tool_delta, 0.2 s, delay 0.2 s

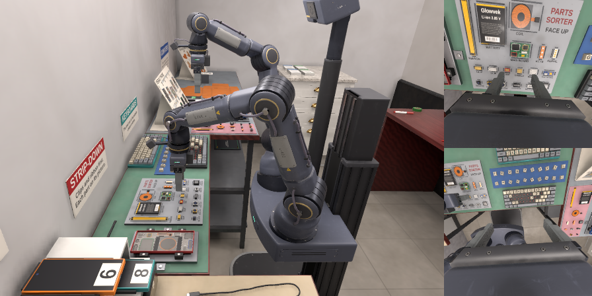R -83 280 1111, 0 100 0, -4 0 100, 110. L -123 535 824, -1 100 0, -3 0 100, 58. Base. Camera 604, 2 44 90, 100 -3 0

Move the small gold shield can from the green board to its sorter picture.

R500500500500500500500 L512479425500500500552 B500500500
